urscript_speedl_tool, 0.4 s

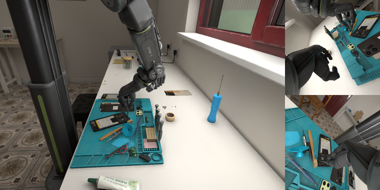R -57 351 583, -1 100 10, -100 -1 3, 1, tips 14 30 105, 19 39 105, 6 47 106, -8 35 52, -18 33 47. L 65 335 743, -6 100 0, -19 -1 98, 14, tips 14 -21 91, 14 -59 92, 5 -37 63, -8 -33 55, -18 -33 50. Base. Camera 1180, 1 45 89, 100 -2 0

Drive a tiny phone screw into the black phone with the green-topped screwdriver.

speedl(in_tool([0.000, -0.001, -0.001, -0.01, 0.00, -0.06]), a=5) # right
rq_move(255) # right
set_thumb([0.000, 0.000, 0.000]) # right
set_index([0.000, 0.000, 0.000]) # right
set_middle([0.000, 0.000, 0.000]) # right
set_ring([0.000, 0.000, 0.000]) # right
set_little([0.000, 0.000, 0.000]) # right
speedl(in_tool([0.000, 0.000, 0.000, 0.00, 0.00, 0.00]), a=5) # left
rq_move(210) # left
set_thumb([0.000, 0.000, 0.000]) # left
set_index([0.000, 0.000, 0.000]) # left
set_middle([0.000, 0.000, 0.000]) # left
set_ring([0.000, 0.000, 0.000]) # left
set_little([0.000, 0.000, 0.000]) # left
set_base([0.000, 0.000, 0.000])
